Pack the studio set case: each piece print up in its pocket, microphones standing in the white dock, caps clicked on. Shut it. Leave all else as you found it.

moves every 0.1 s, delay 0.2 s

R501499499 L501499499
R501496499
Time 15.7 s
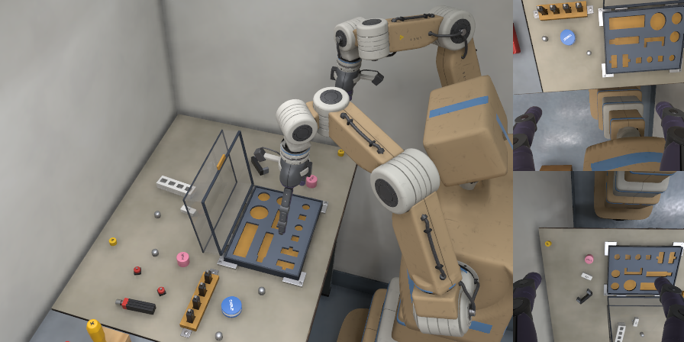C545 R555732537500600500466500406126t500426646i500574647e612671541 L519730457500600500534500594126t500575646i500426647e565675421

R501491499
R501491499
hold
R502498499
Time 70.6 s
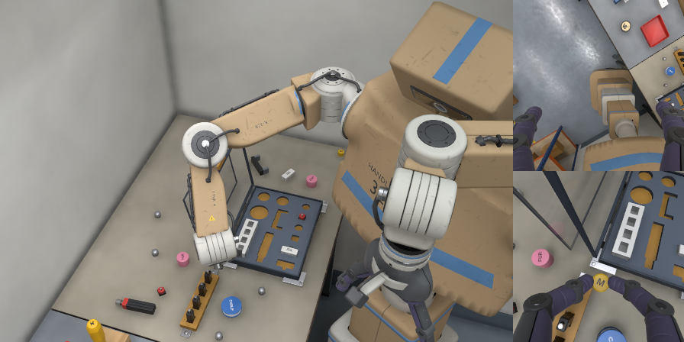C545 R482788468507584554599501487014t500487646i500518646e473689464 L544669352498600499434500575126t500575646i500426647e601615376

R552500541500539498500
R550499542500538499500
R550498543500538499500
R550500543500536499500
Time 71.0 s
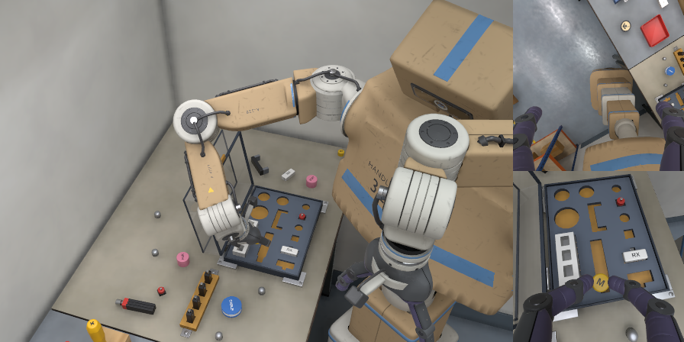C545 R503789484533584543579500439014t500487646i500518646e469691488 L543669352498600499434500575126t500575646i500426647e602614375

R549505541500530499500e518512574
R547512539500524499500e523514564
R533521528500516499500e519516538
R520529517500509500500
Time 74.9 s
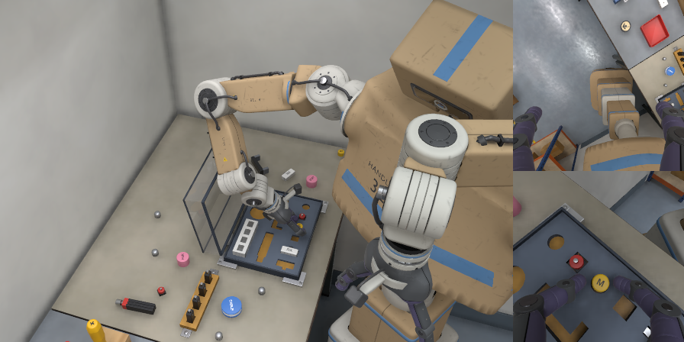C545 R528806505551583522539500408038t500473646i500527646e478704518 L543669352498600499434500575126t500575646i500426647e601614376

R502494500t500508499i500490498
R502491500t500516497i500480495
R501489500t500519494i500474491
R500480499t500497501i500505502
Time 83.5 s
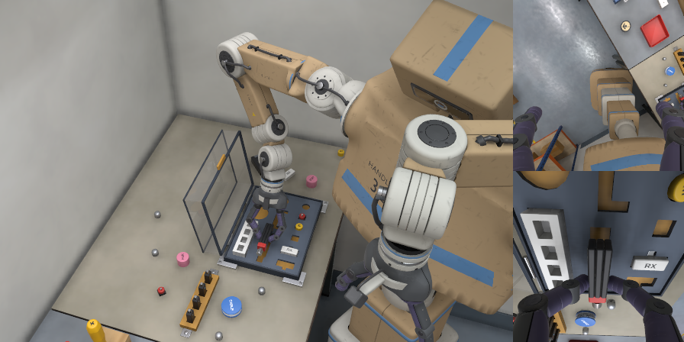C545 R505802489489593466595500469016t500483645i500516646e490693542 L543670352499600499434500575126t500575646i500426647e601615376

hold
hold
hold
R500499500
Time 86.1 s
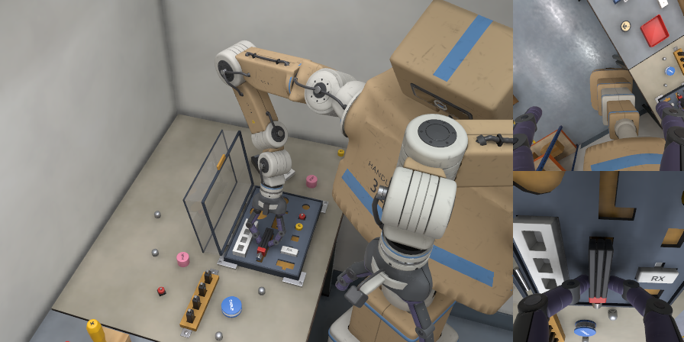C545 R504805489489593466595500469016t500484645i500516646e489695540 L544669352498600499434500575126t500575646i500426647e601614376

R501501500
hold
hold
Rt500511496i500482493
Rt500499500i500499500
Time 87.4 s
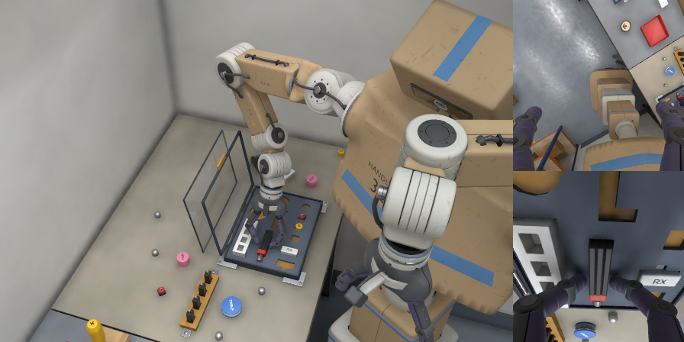C545 R504806489489593466595500469025t500479645i500520646e489696540 L543669352498600499434500575126t500575646i500426647e601614376

R501490500t500501500
R501487500t500499501
R501483499t500498501
R499479497t500498501i500501501
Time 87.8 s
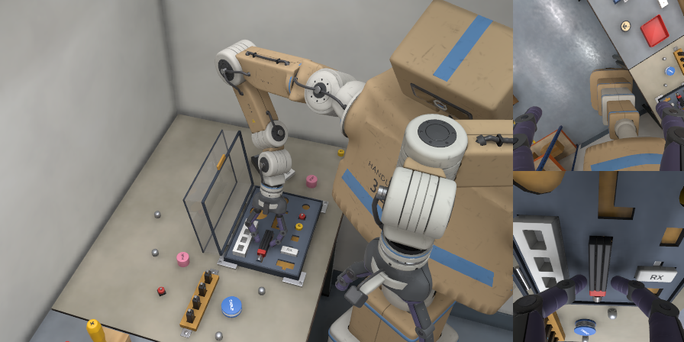C545 R504803489489593466595500469026t500479645i500522646e490693541 L543669352498600499434500575126t500575646i500426647e601614376

R494478491501500500500
R486482482503500499500
R479487473504500498500
R475490469505500498500
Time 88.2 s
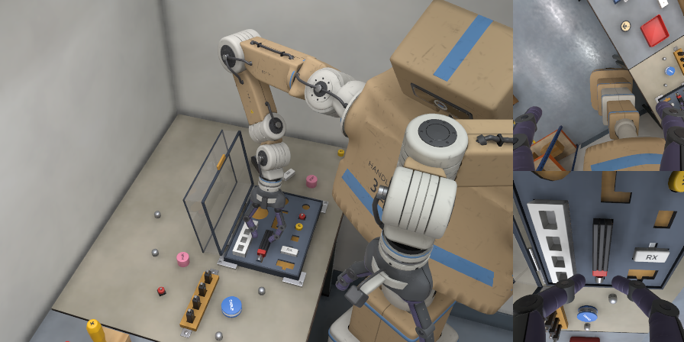C545 R501795486489594468595500469030t500477646i500523647e491687544 L544669352498600499434500575126t500575646i500426647e601614376

R473493466507500498500
R471496465508500498500
R468497462509500498500
R467498460509500497500
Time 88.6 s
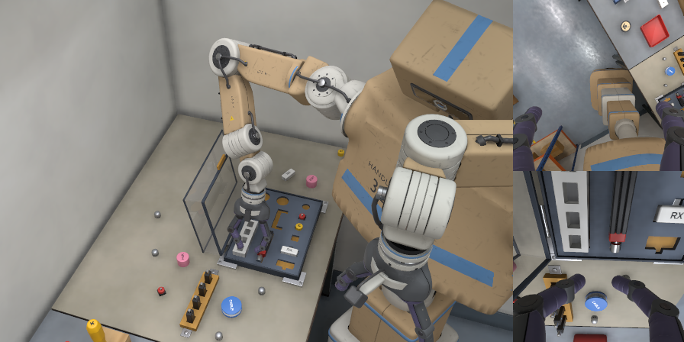C545 R490793472492597475595500469030t500477646i500523647e483692534 L543669352498600499434500575126t500575646i500426647e601614376

R465498456510500497500e471510436
R464499454510500497500e475504432
R463498453511500498500
R463498453511500498500
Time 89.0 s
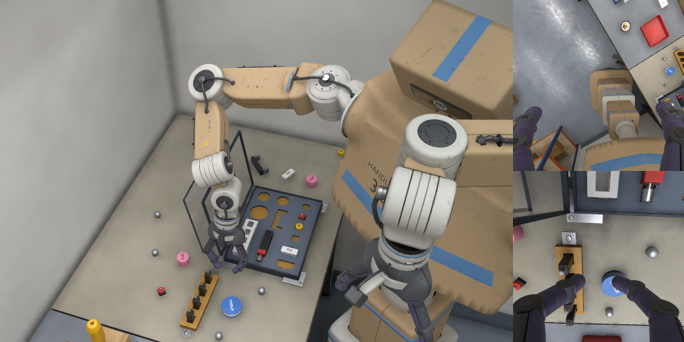C545 R476793456496599487595500469030t500477646i500523647e472696511 L543669352498600499434500575126t500575646i500426647e601614376

R468499458508500498500
R473500464505500499500
R479502473503500500500
R487506483
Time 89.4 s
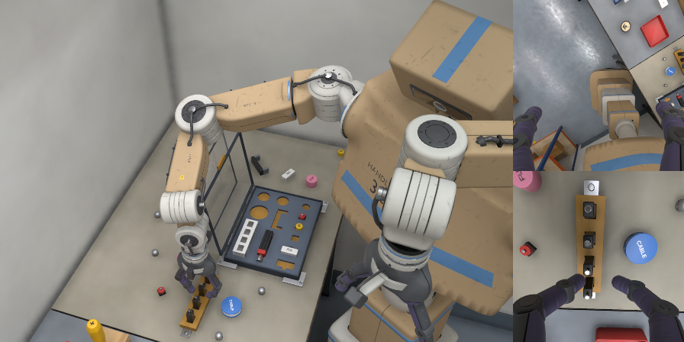C545 R461793438500600499595500469030t500477646i500523647e470697485 L543669352498600499434500575126t500575646i500426647e601614376

R494506491
hold
R501500500
hold
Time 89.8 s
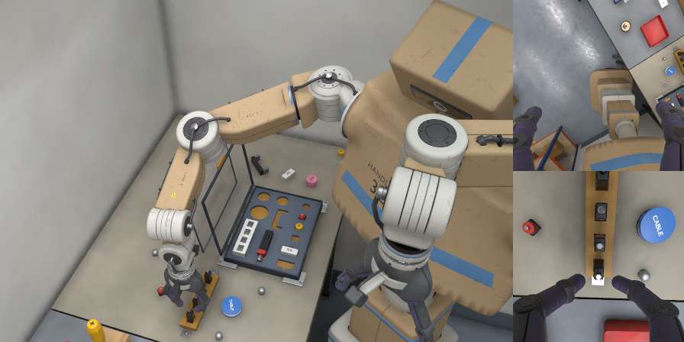C545 R457795433500600500595500469030t500477646i500523647e471698477 L543669352498600499434500575126t500575646i500426647e602614376

hold
hold
hold
R502498500
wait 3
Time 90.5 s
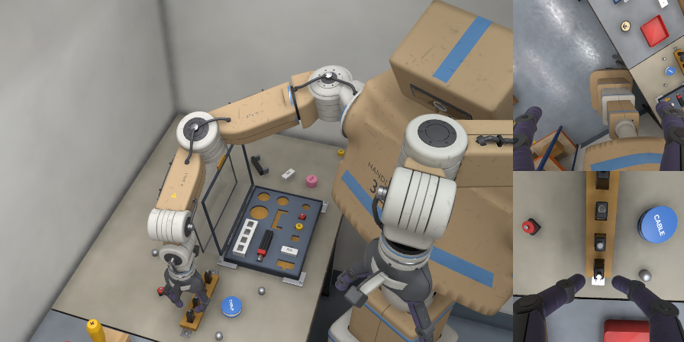C545 R457796434500600500595500469030t500477646i500523647e471698478 L543669352498600499434500575126t500575646i500426647e601614376

R502504500
R502510500
R502514500
R502513500
R502510500
R501506500
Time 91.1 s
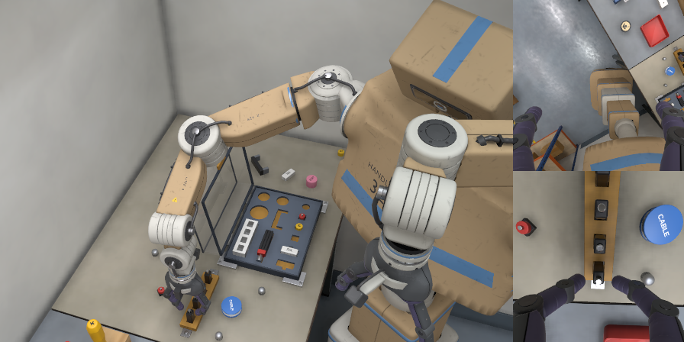C545 R458800433500600500595500469030t500477646i500523647e473702476 L543669352498600499434500575126t500575646i500426647e601614376

R501503500499501500500
R502500500
R502498500500500500500
hold
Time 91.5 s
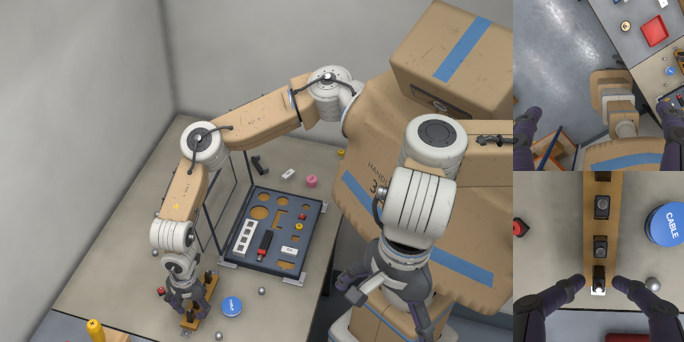C545 R457803433500600500595500468030t500477646i500523647e473703476 L543669352498600499434500575126t500575646i500426647e601614376

hold
Rt500505500i500494500
hold
Rt500505500i500494500
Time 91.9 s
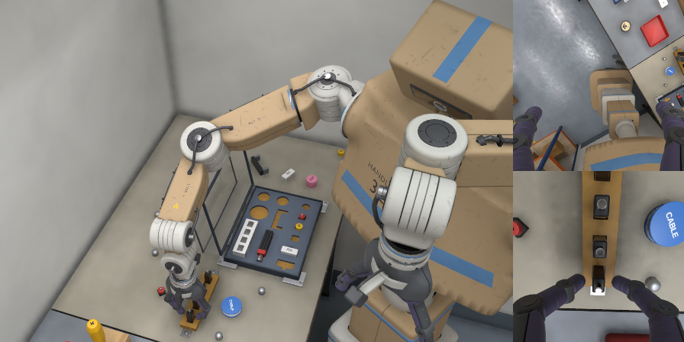C545 R457803433500600500595500469029t500477646i500523647e473703475 L543669352498600499434500575126t500575646i500426647e601614376

Rt500505500i500494500
Rt500505500i500494500
Rt500505500i500494500
Rt500505500i500494500
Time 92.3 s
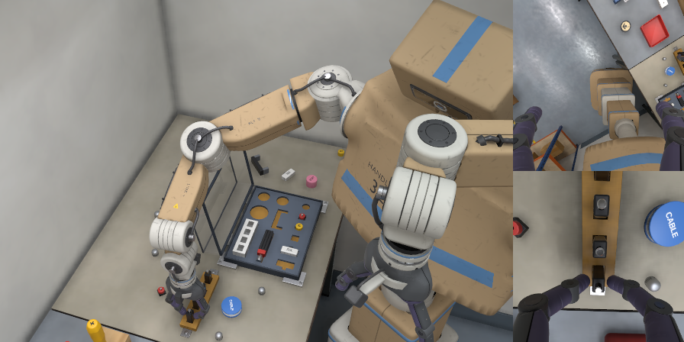C545 R458803433500600500595500469015t500484646i500516647e473703475 L543669352498600499434500575126t500575646i500426647e601614376

Rt500504498i500493497
Rt500510495i500483492
Rt500517491i500473485
R502498500t500519491i500473485
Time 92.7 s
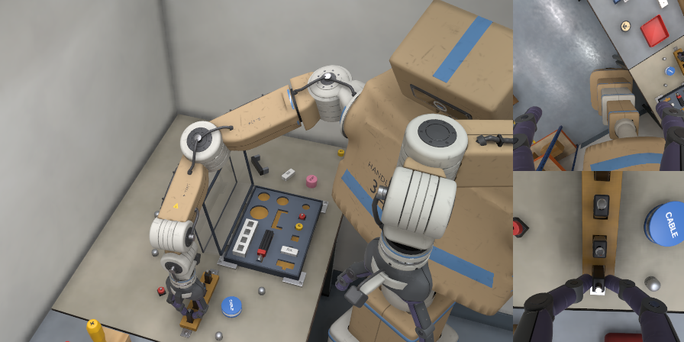C545 R457803433500600500595500469009t500486646i500512647e473703475 L543669352498600499434500575126t500575646i500426647e601614376

R502494500i500472485
R502488500
R501483500
R501479501
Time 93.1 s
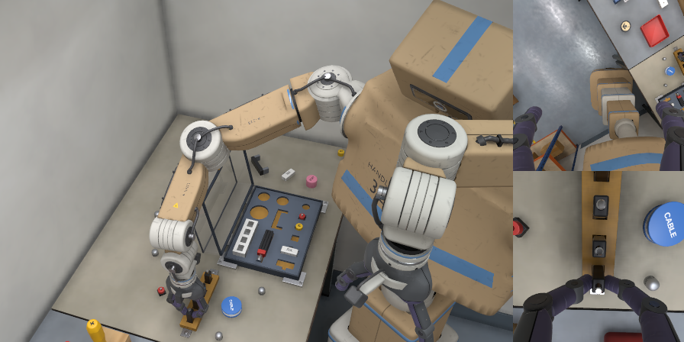C545 R458802433500600500595500469008t500487645i500512646e473702476 L543669352498600499434500575126t500575646i500426647e601614376

R501473501
R505468504
R515465516
R526466531e492477535
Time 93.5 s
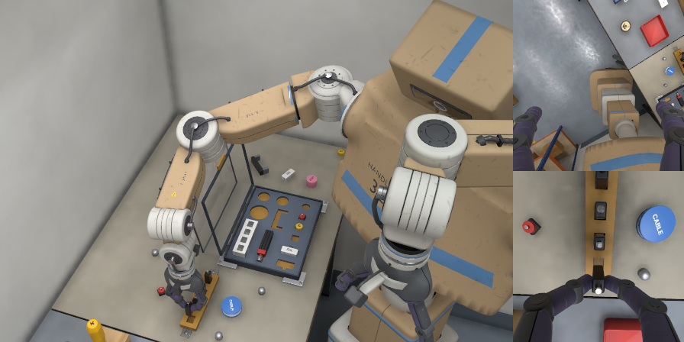C545 R458792434500600500595500469008t500487645i500512646e470697480 L543669352498600499434500575126t500575646i500426647e601614376

R535478544e496482544
R542490551e500489547
R543497553
R543499555
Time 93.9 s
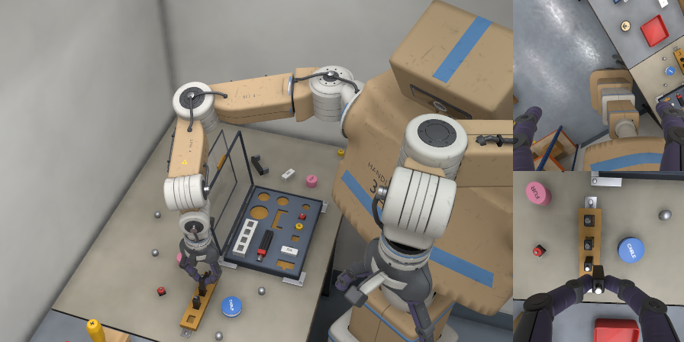C545 R470782450499600499595501469008t500487645i500512646e469690497 L544669352498600499434500575126t500575646i500426647e601614376

R539499556
R536499560501499499500
R531499561
R528499563
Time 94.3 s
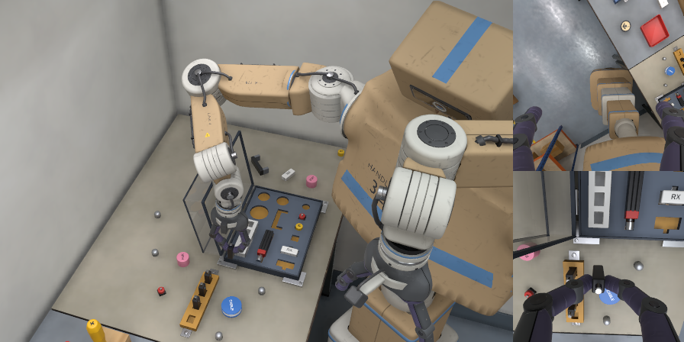C545 R486782473499600500595501469008t500487645i500512646e474689519 L543669352498600499434500575126t500575646i500426647e601615376

R523499564
R518501560
R509514544500500499500
R500526525
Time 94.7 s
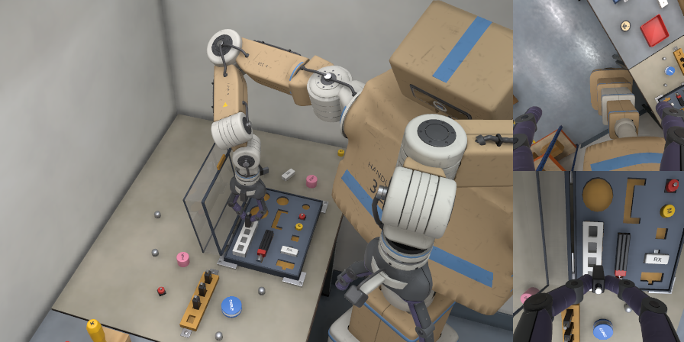C545 R495783499500600500595500470008t500487645i500512646e490683543 L544669352498600499434500575126t500575646i500426647e601615376

R496528510
R498522503
R501512500
R502503500500500501500
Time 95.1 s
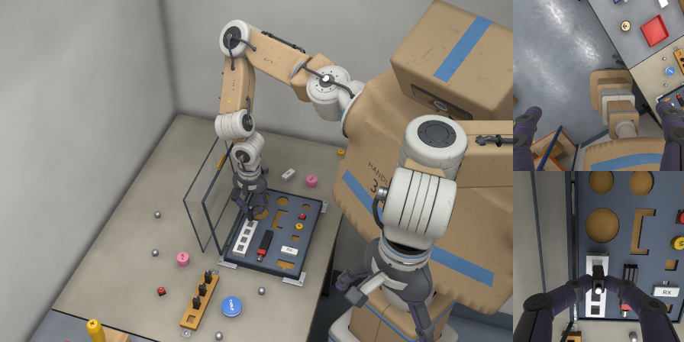C545 R494794505501600500595499470008t500487645i500512646e491684544 L543670352499600499434500575126t500575646i500426647e601615376

hold
hold
hold
hold
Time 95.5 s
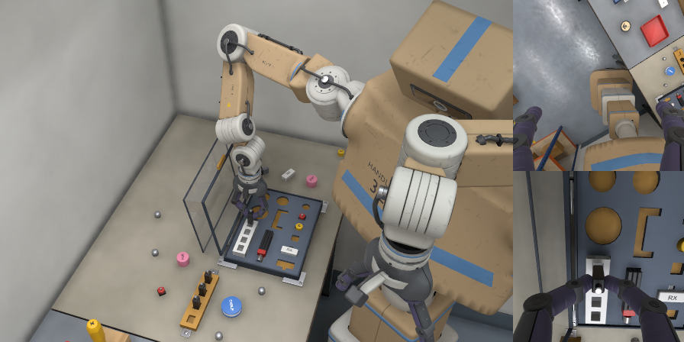C545 R494795506500600500595500470008t500487645i500512646e491685544 L544669352498600499434500575126t500575646i500426647e601615376

hold
R501499499
hold
hold
R501498500
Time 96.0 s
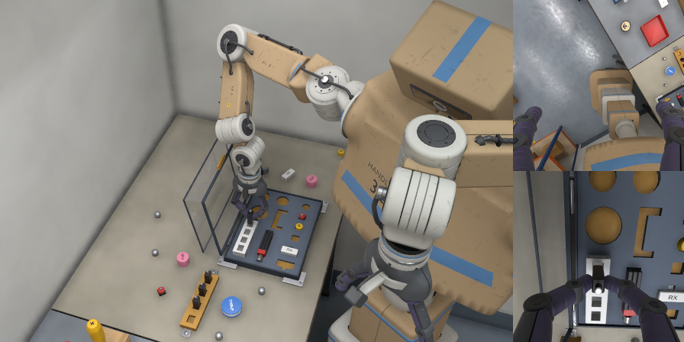C545 R494795505500600500595500470008t500487645i500512646e491685544 L543669352498600499434500575126t500575646i500426647e601615376

hold
R501499500
R501502499
R502503499
R502503500
R501502500
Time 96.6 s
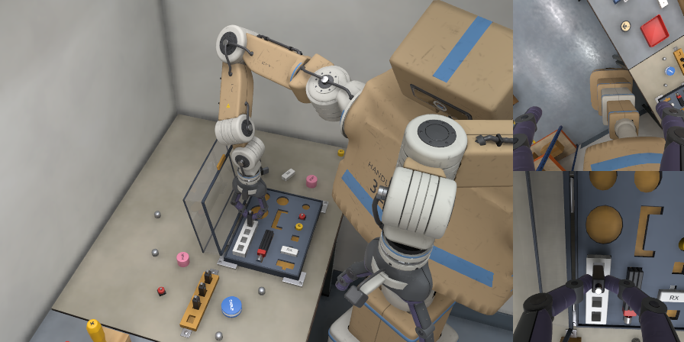C545 R494796505500600500595500470008t500487645i500512646e490685543 L543669352498600499434500575126t500575646i500426647e601615376

R501502500
R501501500
hold
hold
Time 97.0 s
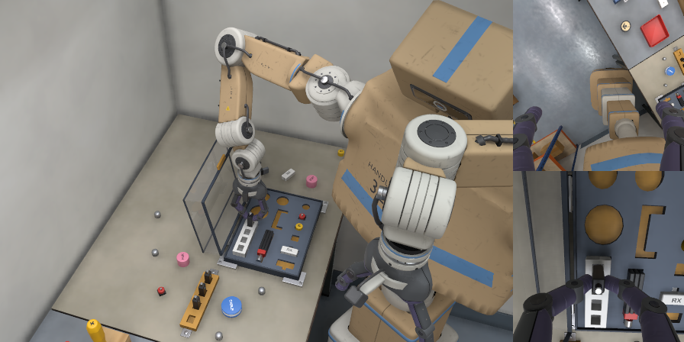C545 R494797505500600500595500470008t500487645i500512646e490686543 L543669352498600499434500575126t500575646i500426647e601615376

hold
R501502500
R501505500
R501507500
R501505500
hold
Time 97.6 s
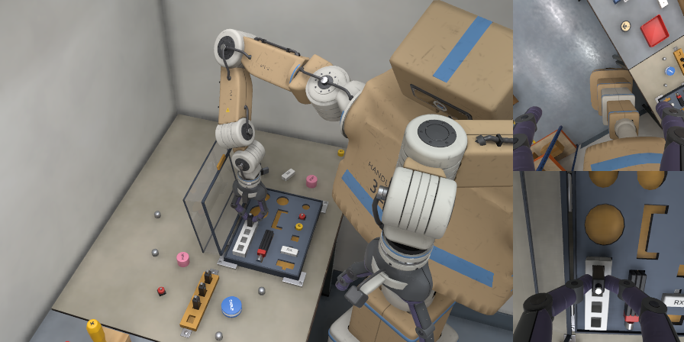C545 R494799505500600500595500470008t500487645i500512646e489687542 L543669352498600499434500575126t500575646i500426647e601615376

hold
R502499500
hold
hold
Rt500514494i500479490
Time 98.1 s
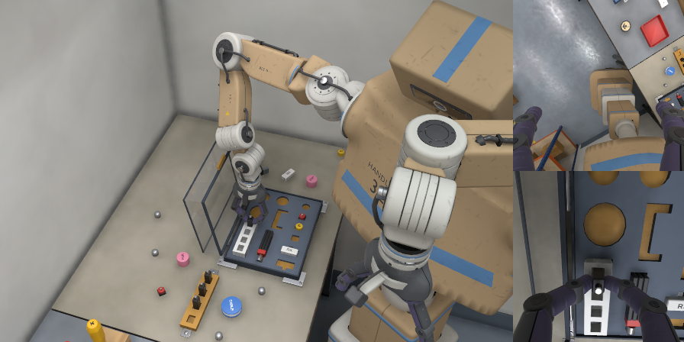C545 R494800505500600500595500470008t500487646i500512647e488688541 L543669352498600499434500575126t500575646i500426647e601615376

Rt500505498i500492497
Rt500499500i500501500
Rt500497500i500503500
Rt500495500i500505500
Rt500491500i500510500
Rt500493500i500508500
Rt500496500i500505500
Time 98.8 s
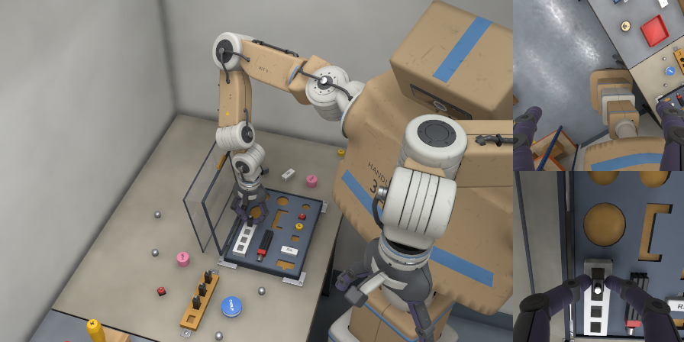C545 R494800505500600500595500470020t500481646i500517647e488688541 L543669352498600499434500575126t500575646i500426647e601615376

R501497500
R501492500
R501486500
R502481500
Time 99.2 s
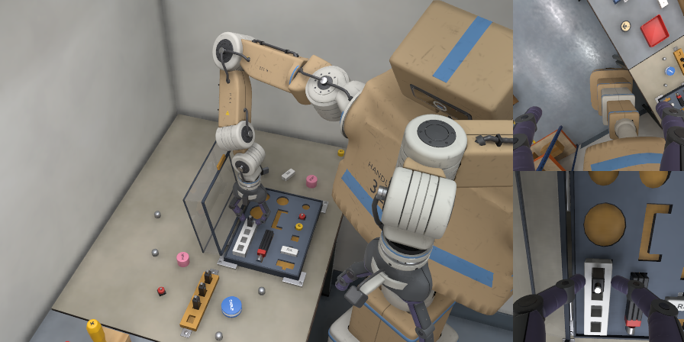C545 R494799505500600500595500470028t500477646i500522647e489687542 L543669352498600499434500575126t500575646i500426647e601615376

R503478498
R509485490
R516494479
R520499463
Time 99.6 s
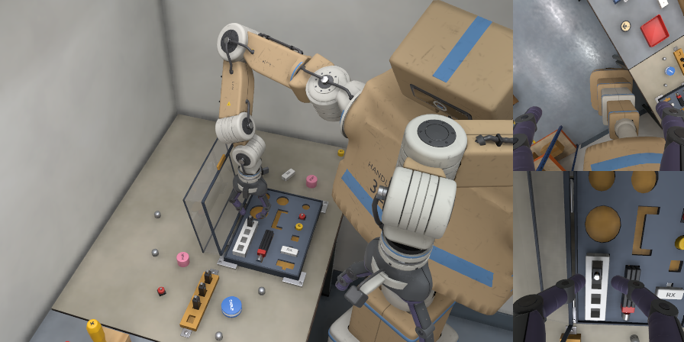C545 R495792504500600500595500470028t500477646i500522647e491684544 L544669352498600499434500575126t500575646i500426647e601615376

R517499450e463526449
R505499441e460523435
R492498439
R481499440500500500500
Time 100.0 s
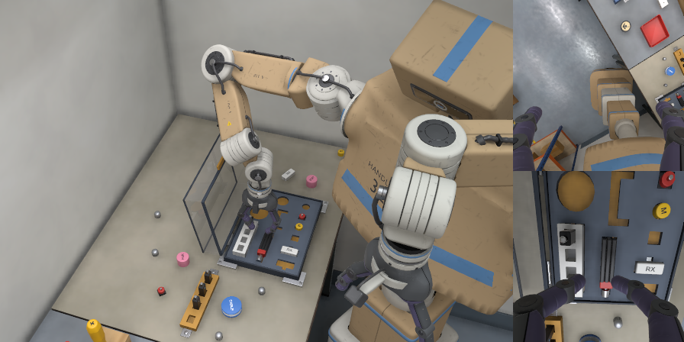C545 R501792485500600500595500470028t500477646i500522647e478694525 L543669352498600499434500575126t500575646i500426647e601615376

R473499443
R464498450
R457498456
R450498461e494492471
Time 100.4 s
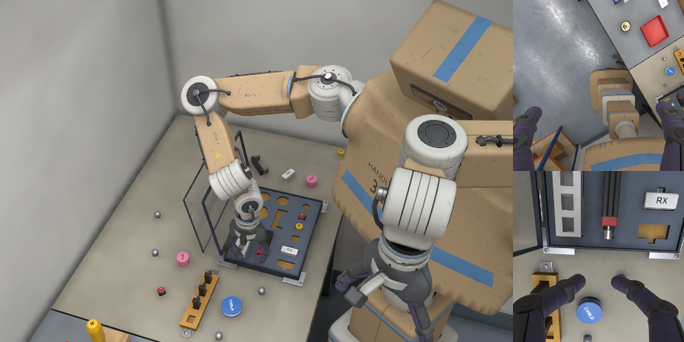C545 R490793462500600500595500470028t500477646i500522647e471696504 L543669352498600499434500575126t500575646i500426647e601614376

R448499466
R451499473
R460501478
R473504485
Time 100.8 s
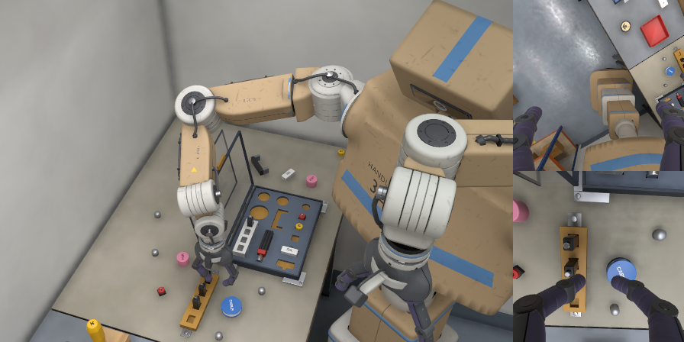C545 R469793447501600500595499470028t500477646i500522647e469694492 L543669352498600499434500575126t500575646i500426647e601614376

R484507491
R494505497
hold
R501499500
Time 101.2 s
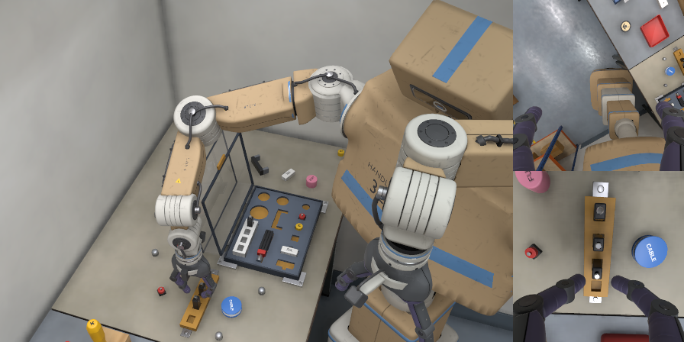C545 R460796443501600500595499470028t500477646i500522647e469695486 L543669352498600499434500575126t500575646i500426647e601614376

hold
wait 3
R502498501
hold
R502498501
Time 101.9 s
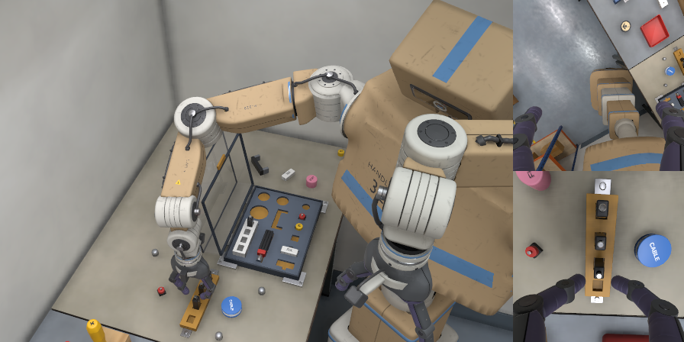C545 R460796443500600500595500470028t500477646i500522647e469695487 L543669352498600499434500575126t500575646i500426647e601614376

hold
R502498500
hold
R502501500
R501507500500501501500
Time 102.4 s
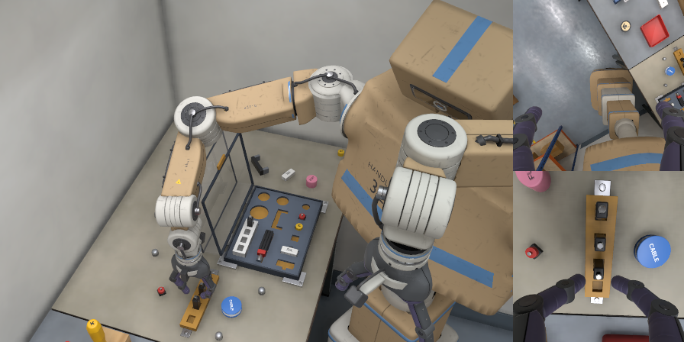C545 R461796443500600500595500470028t500477646i500522647e469695487 L543669352498600499434500575126t500575646i500426647e601614376

R501512500500502501500
R502514500
R502511500
R502508500
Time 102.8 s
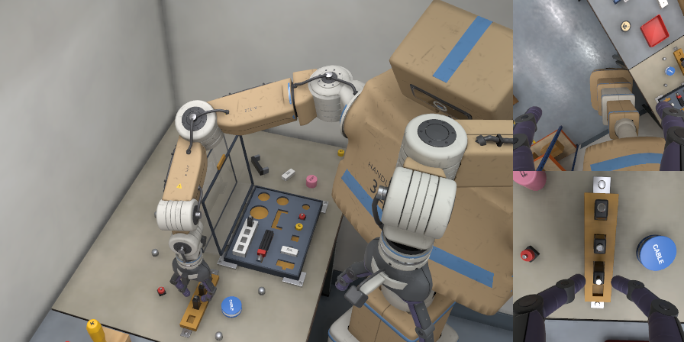C545 R460800443500600500595500468028t500477646i500522647e470698486 L543669352498600499434500575126t500575646i500426647e601614376

R501505500
hold
hold
hold
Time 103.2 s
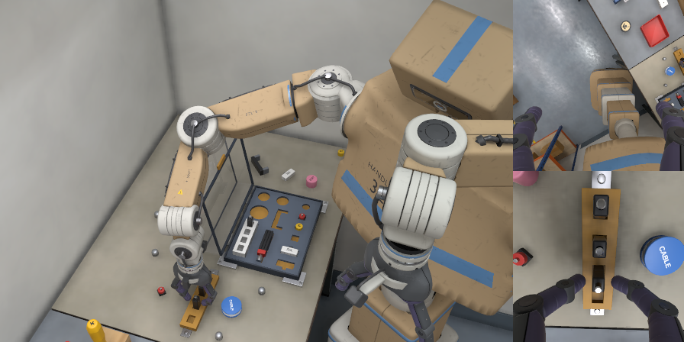C545 R461803443500600500595500468028t500477646i500522647e471700485 L543669352498600499434500575126t500575646i500426647e601614376

Rt500504501i500494500
hold
Rt500505500
Rt500506500i500494500
Rt500506500i500494500
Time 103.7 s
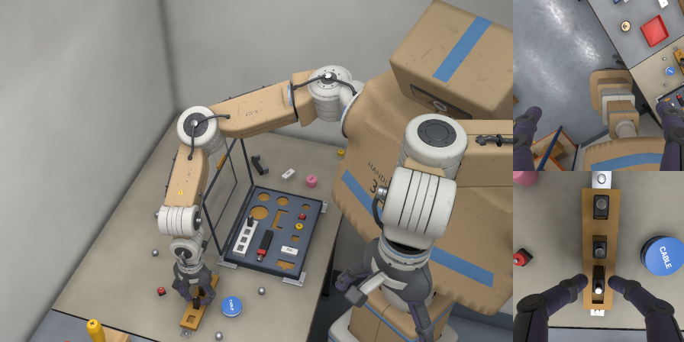C545 R461803443499600500595500468019t500481647i500517647e471700485 L543669352498600499434500575126t500575646i500426647e601614376

Rt500506500i500494500
Rt500506500i500497500
Rt500507497i500489495
Rt500514493i500478489
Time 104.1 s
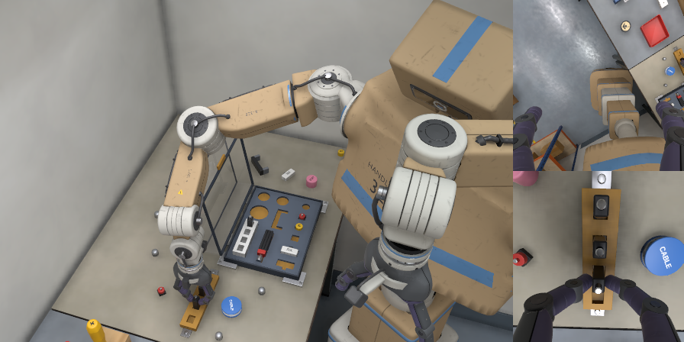C545 R461803443499600500595501468011t500486647i500514648e471700485 L543669352498600499434500575126t500575646i500426647e601614376

Rt500519489i500470483
R502496500
R502491500
R501486500
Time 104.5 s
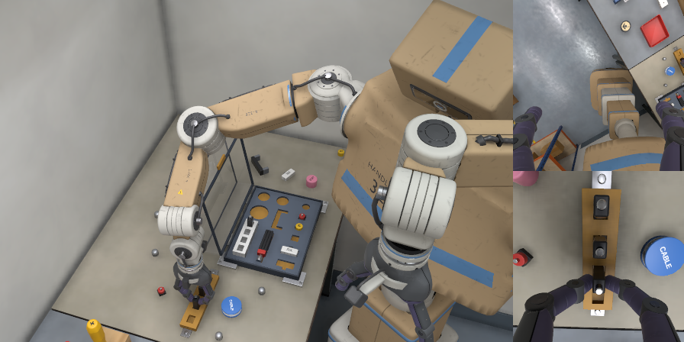C545 R461803443499600500595500468008t500488646i500512647e471700485 L543669352498600499434500575126t500575646i500426647e601614376

R501482499t500518491
R504479501
R510477505
R522480512
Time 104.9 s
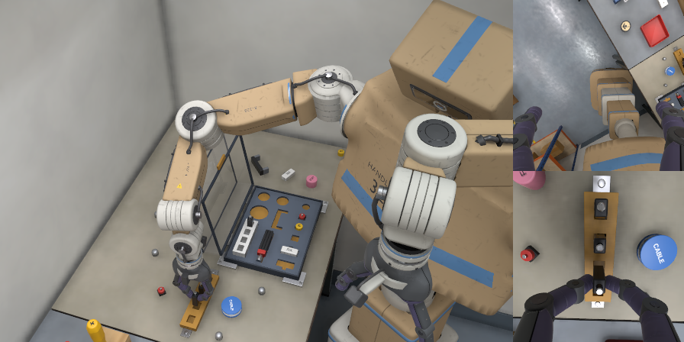C545 R461797443499600500595501468008t500488645i500512646e470696487 L543669352498600499434500575126t500575646i500426647e601614376

R538486519e499494520
R549493526e500496523
R555496530
R555498535500499499500
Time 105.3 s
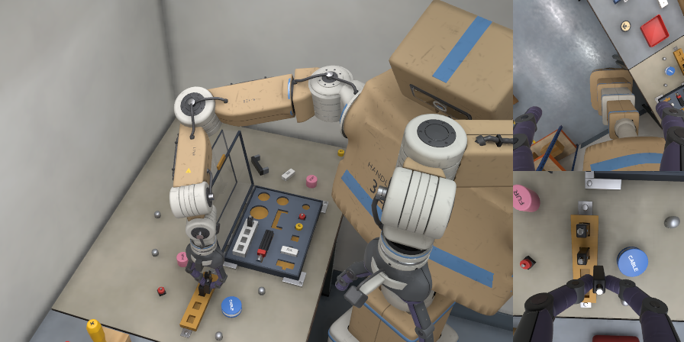C545 R474791450499600499595501468008t500488645i500512646e469693496 L543669352498600499434500575126t500575646i500426647e601614376

R551499539
R544500545
R536499552
R523499556
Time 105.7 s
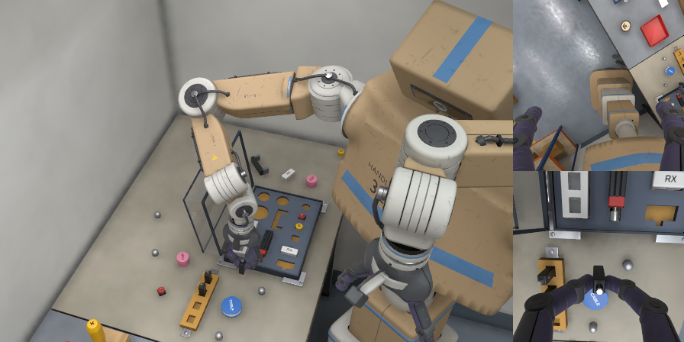C545 R494791466499600499595501469007t500488645i500512646e471696507 L543669352498600499434500575126t500575646i500426647e601615376

R509499559
R495499553
R484500545
R481503531
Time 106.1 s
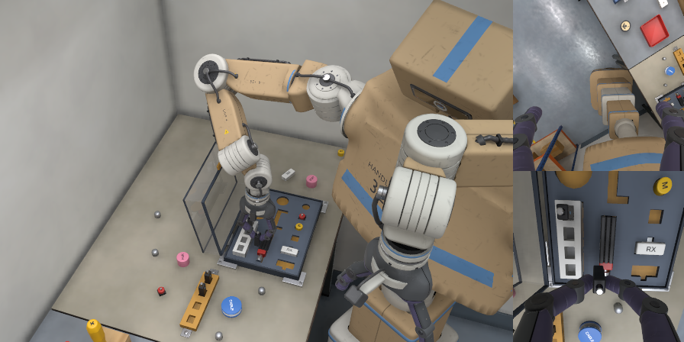C545 R498791489499600499595500469007t500488645i500512646e481691532 L543669352498600499434500575126t500575646i500426647e601615376

R487508517500499500500
R494508508
R499504502
hold
